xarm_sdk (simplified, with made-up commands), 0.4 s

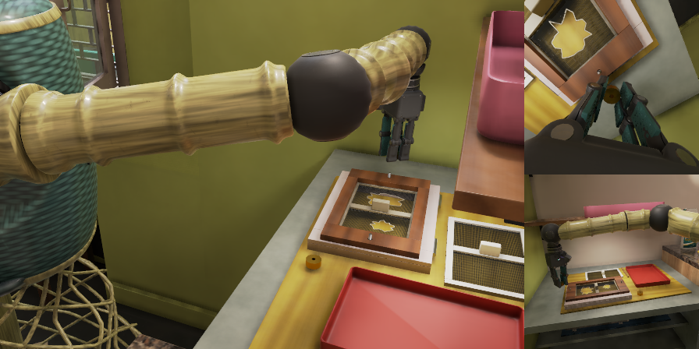R 830 126 96, -1 0 -100, -18 98 0, 23. Camera 455 -903 564, 7 89 -45, 100 -7 0
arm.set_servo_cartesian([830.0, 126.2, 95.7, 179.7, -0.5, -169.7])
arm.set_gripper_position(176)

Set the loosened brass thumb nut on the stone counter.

arm.set_servo_cartesian([853.1, 176.0, 66.4, 180.2, -0.1, -195.7])
arm.set_gripper_position(99)
